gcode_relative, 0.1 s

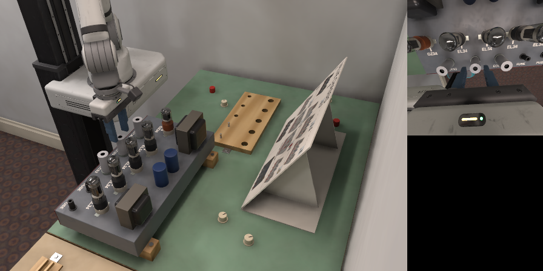R 280 -267 166, 0 0 -100, -1 -100 0, 40. Base. Camera 861 -896 795, -36 69 -62, 90 42 -6

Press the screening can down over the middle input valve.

G91 G1 X0.1 Y-0.2 Z-6.0
